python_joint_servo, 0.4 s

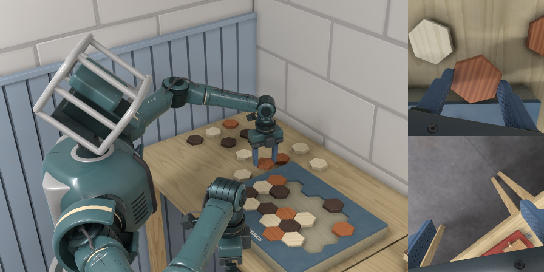R joints 116 66 -91 127 -68 101 -117, 331 -252 264, 0 0 -100, 0 100 0, 110. L joints 91 61 -106 68 96 -77 -69, 508 485 66, 0 1 -100, 96 27 0, 57. Torso joints 428. Base. Camera 274 -1179 1153, 2 86 -51, 100 -4 -4
right.servo_j([2.016, 1.151, -1.586, 2.210, -1.186, 1.771, -2.044])
right.gripper.move(0.110)
left.servo_j([1.593, 1.072, -1.847, 1.183, 1.669, -1.343, -1.196])
left.gripper.move(0.057)
torso.move(0.428)
base.move(0.000, 0.000, 0.000)

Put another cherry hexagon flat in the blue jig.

left.servo_j([1.659, 1.082, -1.799, 1.393, 1.630, -1.442, -1.297])
left.gripper.move(0.047)
